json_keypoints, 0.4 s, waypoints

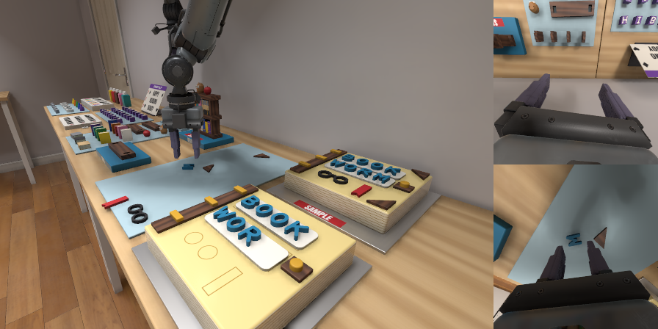R 264 -174 54, 0 0 -100, 86 -50 0, 43. L 430 405 267, 0 0 -100, 0 100 0, 94. Base. Camera 89 -811 287, 45 80 -39, 87 -50 -1
{"right": {"points": [264.3, -174.1, 174.3, 236.8, -158.1, 54.4, 291.2, -189.7, 54.2]}, "left": {"points": [429.6, 405.1, 387.4, 429.5, 462.3, 267.5, 429.6, 348.3, 267.3]}, "base": [0.0, 0.0, 0.000]}

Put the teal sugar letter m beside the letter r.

{"right": {"points": [265.7, -166.6, 173.7, 237.6, -151.8, 53.8, 293.2, -181.1, 53.6]}, "left": {"points": [429.5, 404.9, 387.2, 429.5, 462.0, 267.2, 429.5, 348.0, 267.2]}}
